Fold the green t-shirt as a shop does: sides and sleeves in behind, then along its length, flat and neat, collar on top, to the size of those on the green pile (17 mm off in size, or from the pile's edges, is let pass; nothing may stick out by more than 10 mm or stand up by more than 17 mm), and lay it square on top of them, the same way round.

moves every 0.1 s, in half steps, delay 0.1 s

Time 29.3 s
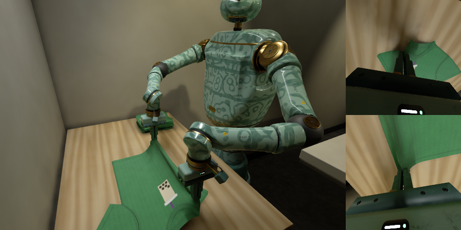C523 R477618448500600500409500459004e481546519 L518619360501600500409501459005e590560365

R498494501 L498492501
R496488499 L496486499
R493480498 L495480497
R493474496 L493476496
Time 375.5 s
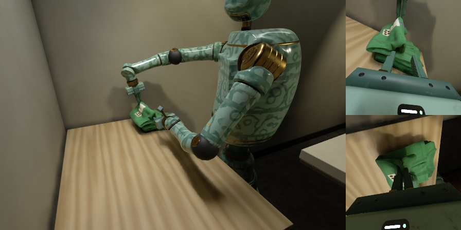C523 R449602530525596507587474541005e503529539 L478611496458522588586480546043e526584382

L496506516499492513494
L495508522498490515500
L493508522498490517496
L491510523498488517500
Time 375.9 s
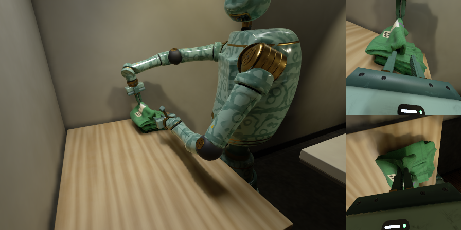C523 R449602530525596507587474541005e503529539 L477612500452518586585487550033e531588386

L493508522498488517500
L498504515
L499502504e502500508
L499500498e479490491
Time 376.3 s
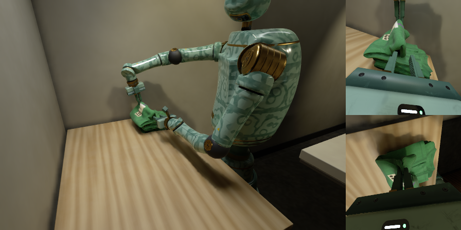C523 R449602530525597506587474541005e503529539 L476614504446515583583496555033e540593395

Le468486488
Le462482487
L502498501e456478489
L501500504501500502497e462480495
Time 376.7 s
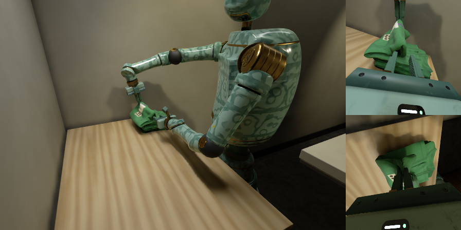C523 R449602530525596507587474541005e503529539 L476614503445514583583495556033e534590393

L499504511500496508500e487494514
L496506516499494511500e507506525
L494504518
L490502517
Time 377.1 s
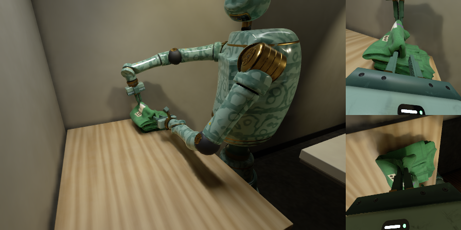C523 R449602530525596507587474541005e503529539 L475615506443512581582500558030e531588395

L486502518
L487502520
L485502522
L485502522
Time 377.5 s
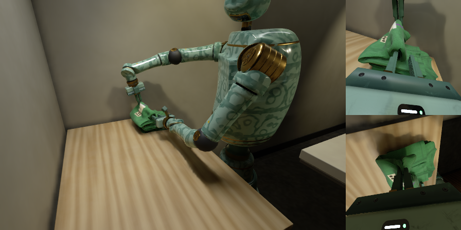C523 R449602530525597507587474541005e503529540 L472615510443512581582500558030e530588402

L485504521
L487504520
L488502518
L491500515
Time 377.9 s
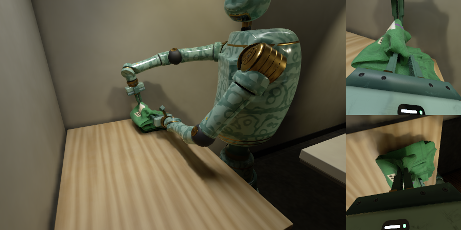C523 R449602530525596507587474541005e503529540 L469616514442512581582500558030e529587406

hold
hold
hold
L500500500
L502500501500500500490
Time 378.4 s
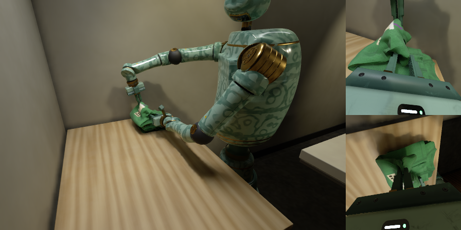C523 R449602530525596507587474541005e503529540 L468616516442512581581500558030e528586409

L505500503500500500490
L505500503500500500490
L504498501500500500490
L502498501500500500495
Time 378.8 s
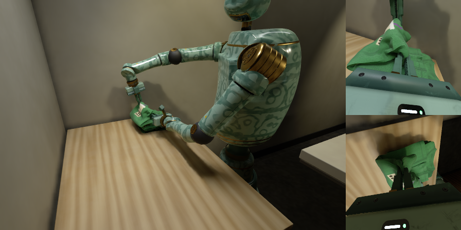C523 R449602530525596507587474541005e503529540 L469616516442512581581500558009e528586409

hold
hold
L502500499
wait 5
L502496499502500493500
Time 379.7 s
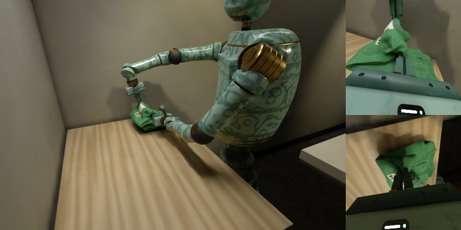C523 R449602530525596507587474541005e503529540 L469616516442512581581500558004e528586409

L502492499507500486500
L501490498507502480500
L501490498509502479500
L501488498510502477500
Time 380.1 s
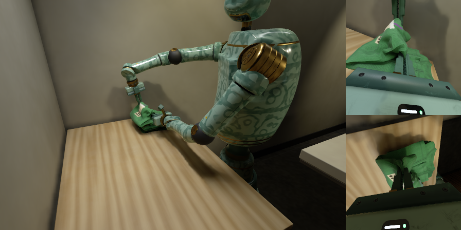C523 R449602530525597507587474541005e503529540 L469615516444514581581491558004e528586408

L501488498510502475500
L501486496509504473500
L500488494511504470500
L498488494511504470500
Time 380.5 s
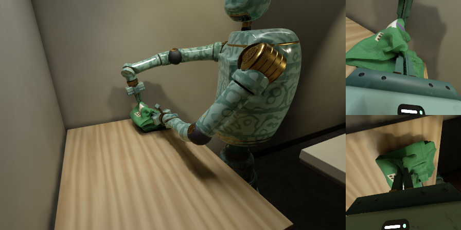C523 R449602530525597507587474541005e503529540 L469613515448518583579472555004e524584405

L498488494511502470500
L500488494512502468500
L500488492512504468500
L498488492512504468500
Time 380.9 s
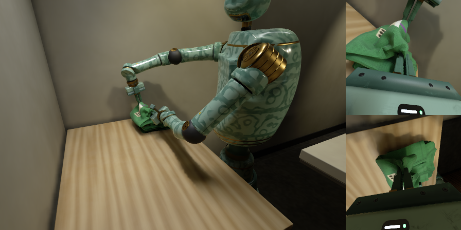C523 R449602530525597507587474541005e503529540 L469610514454522586569448550004e517579400

L497488490512502466500
L497490490514502465500
L498488492514504467500
L498492492512504468500
